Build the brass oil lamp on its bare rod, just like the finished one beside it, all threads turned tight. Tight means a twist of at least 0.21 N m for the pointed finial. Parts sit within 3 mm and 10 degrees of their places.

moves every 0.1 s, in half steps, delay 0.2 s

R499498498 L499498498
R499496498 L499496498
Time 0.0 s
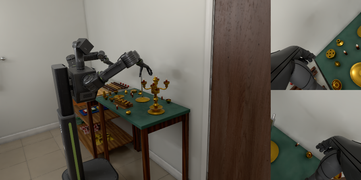C517 R515605695500600500588500547081t513490603i518589604m503590605r489590602l476588586e487556608 L437611780500600500412500453081t513510603i518411604m503410605r489410602l476412586e341575773

R499488498e501490502 L499488498e502486501
R499476496e502478501 L499474498e502474501
R499462496e502462501 L499460498e502460501
R499450496e500452500 L497448495e502448501
R499438498e499444502 L497438495e501438498
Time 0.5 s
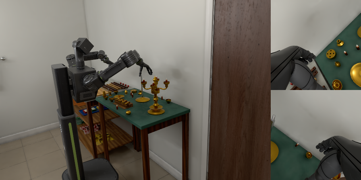C517 R515603695500600500588500547081t513490603i518589604m503590605r489590602l476588586e487555608 L438609780500600500412500453081t513510603i518411604m503410605r489410602l476412586e342574773

R499430498e498442501 L499430498e501432496
R499436498e499446502 L499436498e502438499
R499442498e499448502 L499442498e502442499
R499446498e499448502 L499446498e502444501
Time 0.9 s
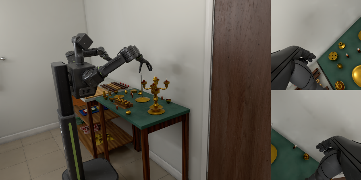C517 R515594695500600500588500547081t513490603i518589604m503590605r489590602l476588586e487546608 L437600780500600500412500453081t513510603i518411604m503410605r489410602l476412586e341564772

R499448498e501448502 L499448498e502446501
R499446496e502448501 L499446498e502444501
R499444496e502446501 L497444497e502442501
R499442496e502444501 L499442498e502440501
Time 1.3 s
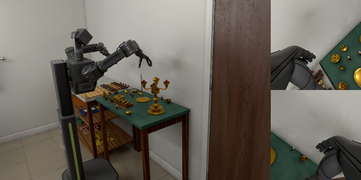C517 R515584695500600500588500547081t513490603i518589604m503590605r489590602l476588586e487537608 L438590780500600500412500453081t513510603i518411604m503410605r489410602l476412586e342555772

R499440498e499442502 L499438498e502438499
R499444498e499446502 L499442498e502442501
R499446498e499448502 L499444498e502444499
R499450498e501452502 L497450495e502448501
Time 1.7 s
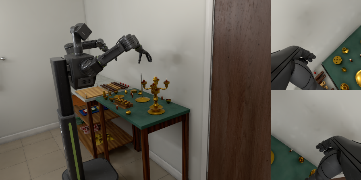C517 R515575695500600500588500547081t513490603i518589604m503590605r489590602l476588586e487528608 L437581780500600500412500453081t513510603i518411604m503410605r489410602l476412586e342546772

R499448496e502450501 L497448495e502446501
R499446496e502448501 L497446495e502444501
R499444496e502446501 L499444498e502442501
R499444498e501446502 L499444498e502440501
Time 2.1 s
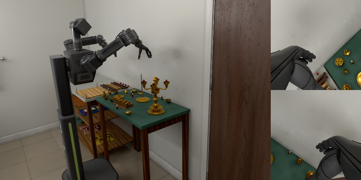C517 R515567695500600500588500547081t513490603i518589604m503590605r489590602l476588586e487519608 L437572780500600500412500453081t513510603i518411604m503410605r489410602l476412586e342538772

R499450498e501446502 L499450498e502444501
R499458498e501452502 L499458498e501452502
R499472496e501466502 L499472498e501466502
hold
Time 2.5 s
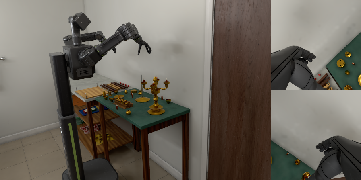C517 R515558695500600500588500547081t513490603i518589604m503590605r489590602l476588586e487510608 L437563780500600500412500453081t513510603i518411604m503410605r489410602l476412586e342528772

L497492495
hold
hold
R499496498
